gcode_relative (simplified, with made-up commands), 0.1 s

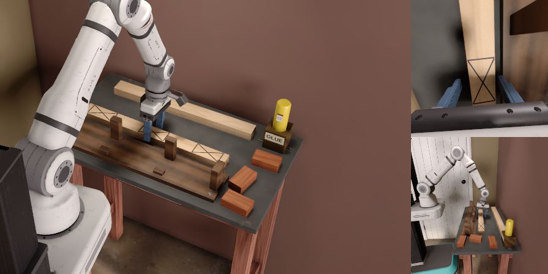R 529 -105 26, -14 2 -99, -98 17 14, 68. Camera -791 -527 1259, 73 14 -67, 25 -96 7

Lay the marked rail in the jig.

G91 G1 X1.2 Y-0.6 Z-1.0 A-0.6 B-2.2 C0.0 S70.6
